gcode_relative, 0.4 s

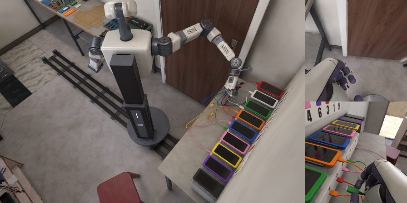R -57 -711 948, -31 -36 -88, -81 59 4, 2, tips 18 34 106, 18 57 108, 6 44 65, -10 43 58, -21 41 52. L 365 63 946, -51 -44 -74, -86 21 47, 14, tips 17 -26 106, 17 -67 108, 7 -43 74, -10 -40 66, -21 -39 60. Base. Camera -869 -352 2104, 53 15 -84, 12 -99 -10

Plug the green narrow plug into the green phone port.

T1 G91 G1 X-11.2 Y-19.1 Z-22.2 A0.0 B0.0 C0.0 S0.0
T1 M100 (thumb) -0.7 3.7 -1.8
T1 M100 (index) 0.0 -2.7 -1.1
T1 M100 (middle) 0.0 1.0 -2.3
T1 M100 (ring) 0.1 -0.1 -2.3
T2 G91 G1 X0.0 Y0.0 Z0.0 A0.0 B0.0 C0.0 S14.5
